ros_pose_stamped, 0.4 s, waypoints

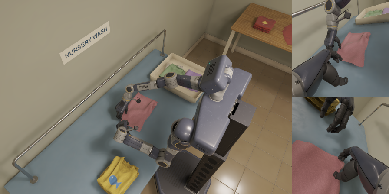R 591 69 842, 0 -1 -100, 10 100 -1, 47, tips 15 16 125, 23 78 126, 6 78 125, -10 41 66, -21 39 59. L 469 170 893, -10 -27 -96, -76 64 -10, 62, tips 15 -8 124, 24 -85 126, 6 -85 125, -10 -40 66, -21 -39 59. Base. Camera -16 730 2218, 32 -52 -79, -83 -55 3
right_pose: {position: {x: 0.5910, y: 0.0690, z: 0.8416}, orientation: {x: -0.048, y: -0.999, z: 0.007, w: 0.001}}
right_gripper: {position: 0.0466}
right_thumb: {thumb_x: 0.0149, thumb_y: 0.0161, thumb_z: 0.1247}
right_index: {index_x: 0.0233, index_y: 0.0775, index_z: 0.1258}
right_middle: {middle_x: 0.0065, middle_y: 0.0779, middle_z: 0.1253}
right_ring: {ring_x: -0.0099, ring_y: 0.0406, ring_z: 0.0657}
right_little: {little_x: -0.0211, little_y: 0.0389, little_z: 0.0594}
left_pose: {position: {x: 0.4694, y: 0.1697, z: 0.8930}, orientation: {x: 0.413, y: -0.899, z: 0.103, w: 0.105}}
left_gripper: {position: 0.0619}
left_thumb: {thumb_x: 0.0147, thumb_y: -0.0082, thumb_z: 0.1244}
left_index: {index_x: 0.0241, index_y: -0.0851, index_z: 0.1258}
left_middle: {middle_x: 0.0060, middle_y: -0.0850, middle_z: 0.1253}
left_ring: {ring_x: -0.0097, ring_y: -0.0400, ring_z: 0.0664}
left_little: {little_x: -0.0210, little_y: -0.0393, little_z: 0.0591}
base: {forward: 0.0000, left: 0.0000, turn_left: 0.000}

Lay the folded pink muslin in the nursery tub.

right_pose: {position: {x: 0.5916, y: 0.0680, z: 0.8195}, orientation: {x: -0.052, y: -0.999, z: 0.010, w: -0.002}}
right_gripper: {position: 0.0467}
right_thumb: {thumb_x: 0.0150, thumb_y: 0.0159, thumb_z: 0.1247}
right_index: {index_x: 0.0233, index_y: 0.0772, index_z: 0.1255}
right_middle: {middle_x: 0.0065, middle_y: 0.0780, middle_z: 0.1252}
right_ring: {ring_x: -0.0099, ring_y: 0.0407, ring_z: 0.0652}
right_little: {little_x: -0.0208, little_y: 0.0389, little_z: 0.0595}
left_pose: {position: {x: 0.4693, y: 0.1696, z: 0.8931}, orientation: {x: 0.413, y: -0.899, z: 0.103, w: 0.105}}
left_gripper: {position: 0.0620}
left_thumb: {thumb_x: 0.0148, thumb_y: -0.0079, thumb_z: 0.1244}
left_index: {index_x: 0.0241, index_y: -0.0853, index_z: 0.1258}
left_middle: {middle_x: 0.0060, middle_y: -0.0852, middle_z: 0.1254}
left_little: {little_x: -0.0216, little_y: -0.0394, little_z: 0.0590}
base: {forward: 0.0000, left: 0.0002, turn_left: 0.000}
